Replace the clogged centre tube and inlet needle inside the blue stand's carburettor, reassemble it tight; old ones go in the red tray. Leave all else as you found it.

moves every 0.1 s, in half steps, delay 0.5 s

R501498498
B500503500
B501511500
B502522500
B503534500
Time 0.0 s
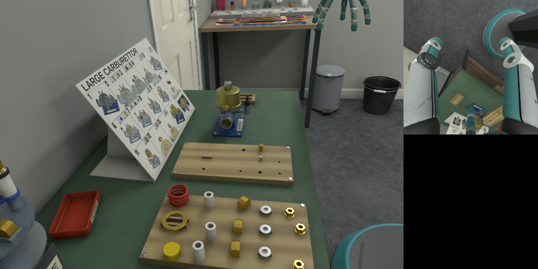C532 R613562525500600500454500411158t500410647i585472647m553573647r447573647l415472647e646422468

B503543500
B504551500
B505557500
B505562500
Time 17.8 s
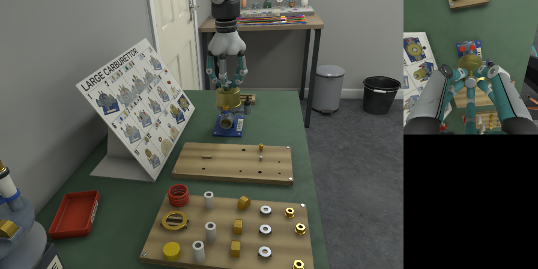C532 R513586464500600500524500403031t500476647i522493646m514518646r486519646l478493646e579479400

R501498498500602500500
R500498500500604500500
R502498501500604500500
R503498499500602500500
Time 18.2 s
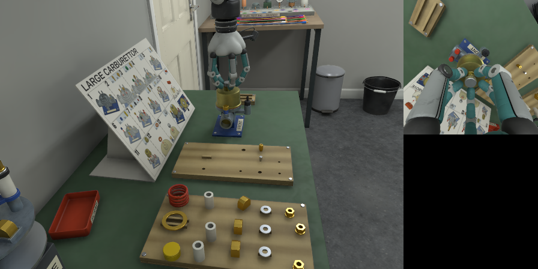C532 R513586464500600500452500413033t500475647i523492646m515520647r485520646l477492646e579479400

R503498499500602500500
R503498499500602500500
R503498499500602500500
R503498499500602500500
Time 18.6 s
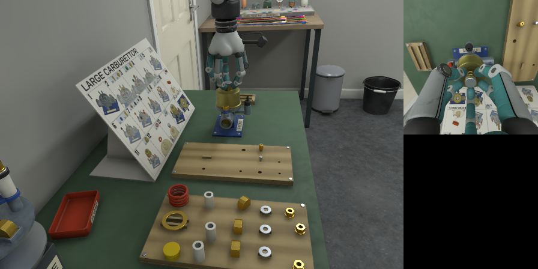C532 R513586464500600500404500472033t500475646i523492646m515520647r485520646l477492646e579479400

R501498498500602500500
R501498498500602500500
R503498499500602500500
R502498501500602500500
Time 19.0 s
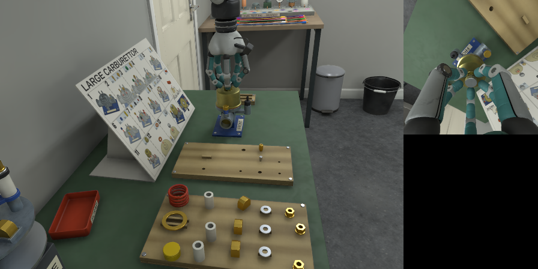C532 R513586464500600500412500548033t500475646i523492646m515520647r485520646l477492646e579480400

R502498501500602500500
R503498499502602501500
R503498499502602501500
R501498498500602500500
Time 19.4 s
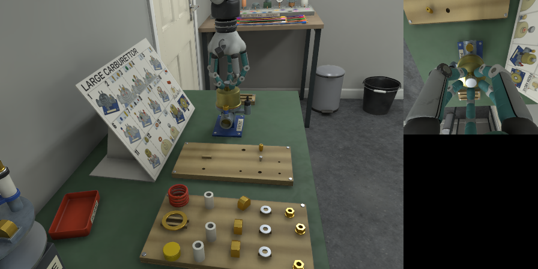C532 R513586464500600500471501596033t500475646i523492646m515520647r485520646l477492646e579480400

R501500498500602500500
R503498499500602500500
R503498499500604500500
R503498499500604500500
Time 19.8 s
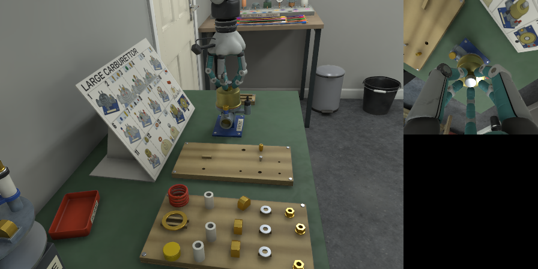C532 R513586464500600500547500588033t500475646i523492646m515520647r485520646l477492646e579479400

R503498499500602500500
R503498499502594501500
R501498498502558501500
R501498498500520500500
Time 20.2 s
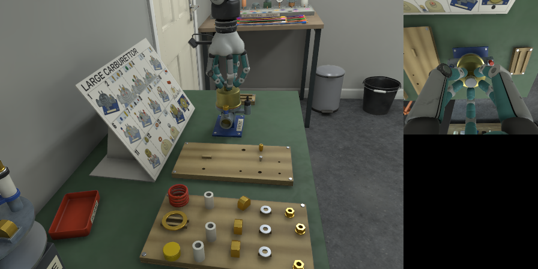C532 R513587464500600500595500530033t500475646i523492646m515520647r485520646l477492646e579479400

hold
hold
R502498501500498500500t500503500i498501500m497497499r502497500l503501500
R502498501500496500500t500504500i496501500m497496499r503496500l504502500
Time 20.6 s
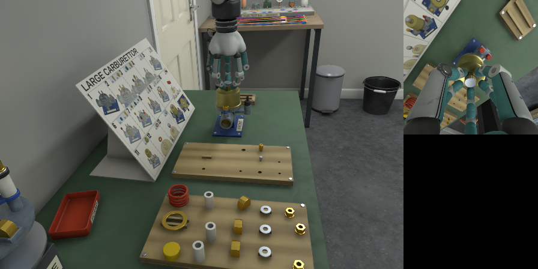C532 R513586464500600500590500455033t500475646i523492646m515520647r485520646l477492646e580479400

R503498499500494500500t500504500m497496500l504502500
R503498499500492500500t500504500i496501500m498497500r503496500l505502500
R503498499500486500500t500504500i496501500m498497500r503496500l505501500
R503498499500476500500t500504500i496501500m497496500r503496500l505501500
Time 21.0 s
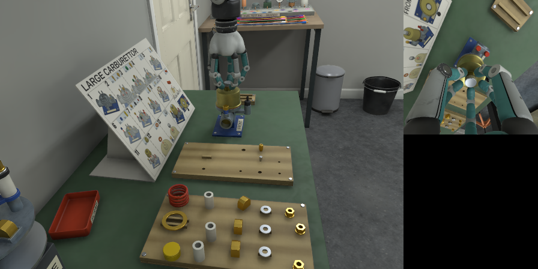C532 R513586464500600500585500448033t500475646i523492646m515520647r485520646l477492646e579479400

R503498499500458500500t500499500i496502500r500500499l500500499
R503498499500440500500t500501500i500501500m499499500r501498499l502501499
R503500499500420500500t500506497i494502496m496494496r505493496l509504495
R501500498500406500500t500511495i489503493m493489493r509488493l515506492
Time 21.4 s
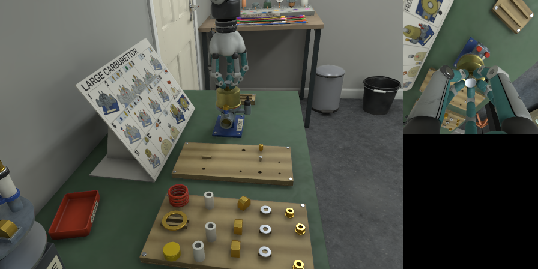C532 R513586464500600500587500451024t500480646i520493646m511516646r488516647l481494647e579479400

R503498499499398502500i487503493m493488492l516507492
R503498499499396502500t500511494i486503492m492487491r509487492l516507491
R503498499500398500500t500512493i484504491m490486489r510486490l517508489
R503498499500398500500t500513493r510485490l518508489
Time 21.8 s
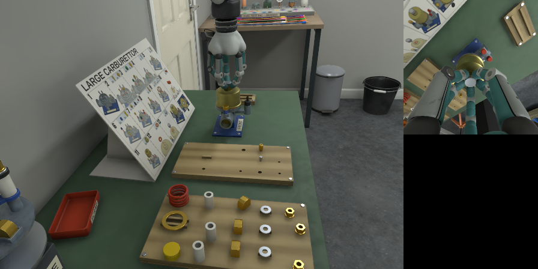C532 R513586464500600500598500480021t500480647i517495647m510514647r489515647l482493647e579479400

R503498499500398500500i483505490
R503496499500398500500r509485490
R503496499500398500500
R503498499500398500500
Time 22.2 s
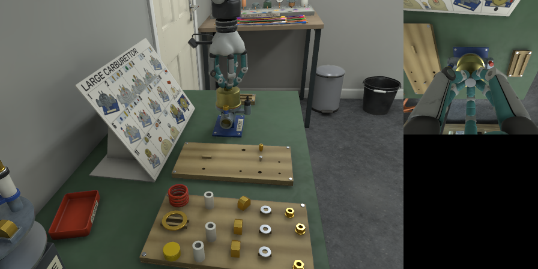C532 R513586464500600500585500553018t500482646i516495646m510513646r491514646l484494647e580479400

R503496499500396500500
R503496499500396500500
R503498499500398500500
R503496499500398500500
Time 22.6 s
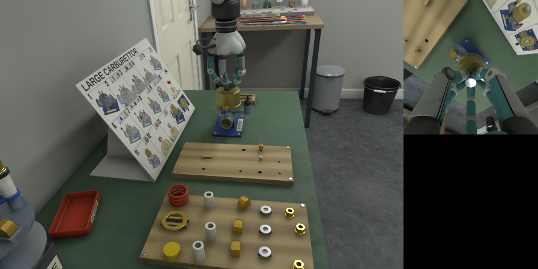C532 R513586464500600500524500597018t500483646i516495646m510513646r491514646l484494647e579479400

R503496499500398500500i483503490m490485489
R503498499500398500500
R503496499500398500500
R504496500500398500500
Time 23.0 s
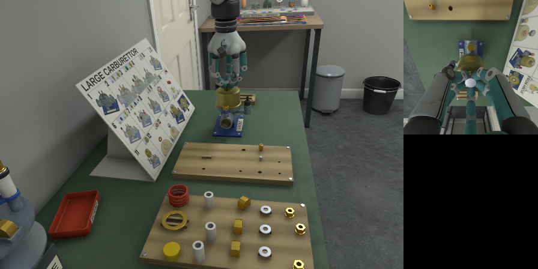C532 R512586464500600500448500586018t500483646i516495646m510514646r491514646l484494647e579479400

R504496500500396500500
R504496500500396500500
R504496500500398500500
R504496500500398500500
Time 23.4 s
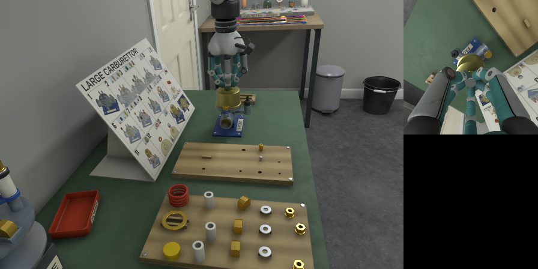C532 R512586464500600500403500525018t500483646i516495646m510513646r491514646l484494647e579479400

R503496499500398500500m490485490r508484490l518508489
R503496499500398500500
R503498502500398500500
R503498502500398500500
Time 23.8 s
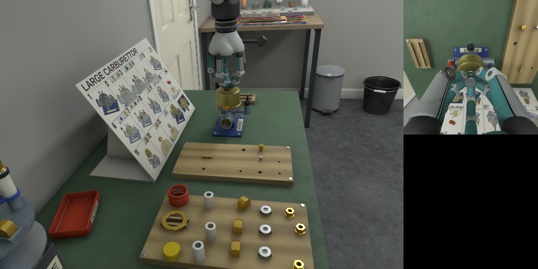C532 R512586464500600500414500449018t500483646i516495646m510513646r491514646l484494647e579479400

R502496501500398500500
R502496501500404500500
R503496499500440500500
hold
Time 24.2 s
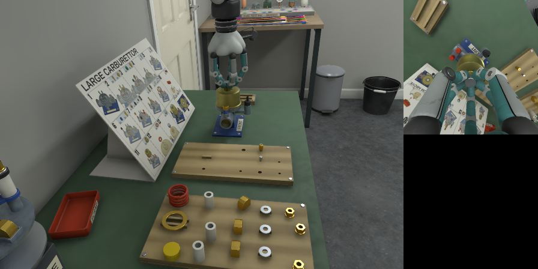C532 R513586464500600500475500403018t500483646i516495646m510513646r490514646l484494647e579479400

Rt500511494i486502493m492487492r507486492l515508491
R502498501500500500500t500509495i489501494m493489493r505489494l512507493
hold
Rt500507497i491501496m495492495r504491496l510505495
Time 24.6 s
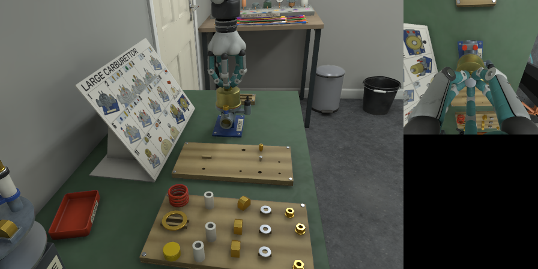C532 R513586464500600500548500412018t500483646i516495645m510513646r490514646l484494647e579479400

R503498499502502501500t500502499i497500499m498497499r501497499l504502499
R503498499502504501500t500499500i501500500m501500500r500500499l500500499
R502498501500506500500r500500499l500500499
R502500501500506500500t500500499m500501499r500500499l500500499
R503498499500514500500t500499500i501500500m500501500r499500500l499500500
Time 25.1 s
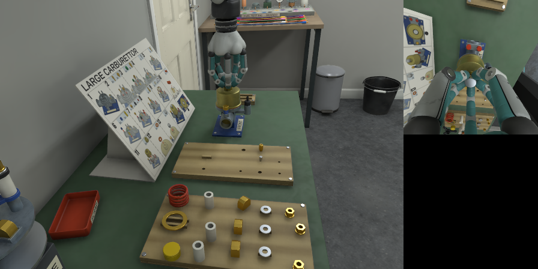C532 R513586464500600500556500417018t500483646i516495646m510514646r490514647l484494647e579479400

R503498499500524500500t500497500i503499500m502502500r498502500l497499500
R503498499500542500500t500495500i505498500m503504500r496504500l494498500
R503498499500560500500r496504500
R503498499500580500500l497499500
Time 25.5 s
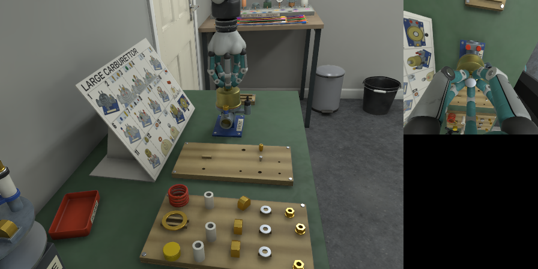C532 R513586464500600500553500415022t500481647i518494646m511515647r490516647l482494647e580479400

R501498498500596500500r499501500
R501498498500602500500
R503498499500602500500
R502498501500602500500
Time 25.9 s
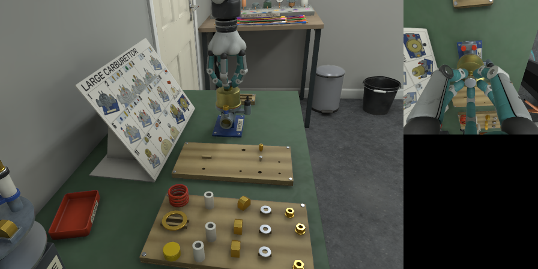C532 R513586464500600500530500405029t500477646i521493646m513518646r487518646l478493647e580479400

R502498501500602500500
R503500499500602500500
R503498499500602500500
R501498498500602500500
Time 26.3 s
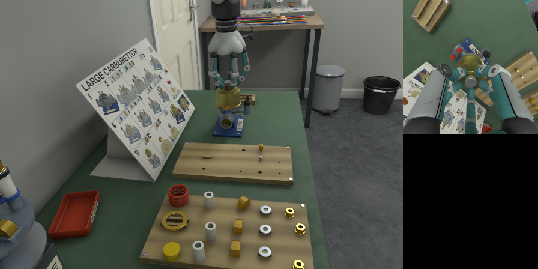C532 R513586464500600500460500408033t500476646i523492646m514519647r485520647l476492647e579479400

R501498498500602500500
R503498499500602500500
R503498499500602500500
R502498501500602500500
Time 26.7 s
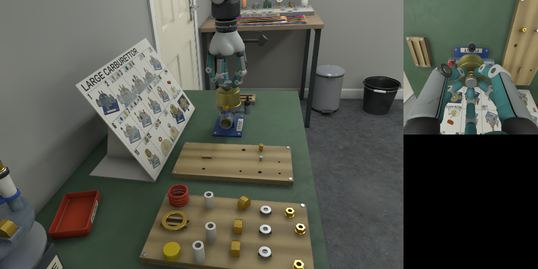C532 R513586464500600500407500463033t500476646i523492646m514519647r485520647l476492647e579479400

R502498501500602500500
R503498499500602500500
R503498499502602501500
R501498498502604501500
